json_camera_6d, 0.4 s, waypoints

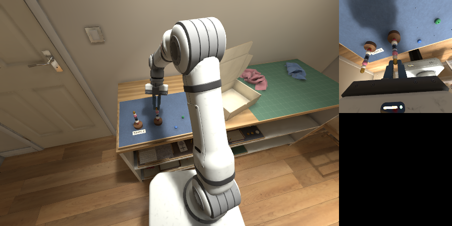R -69 -30 694, -5 94 35, 100 7 -5, 11. Camera 1456, 0 -64 -77
{"arm": {"position": [-0.069, -0.030, 0.694], "rotation": [0.076, -0.343, 0.936, 0.996, 0.071, -0.054], "gripper": 0.011}}

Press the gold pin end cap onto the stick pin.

{"arm": {"position": [-0.069, -0.029, 0.695], "rotation": [0.075, -0.346, 0.935, 0.996, 0.068, -0.054], "gripper": 0.028}}
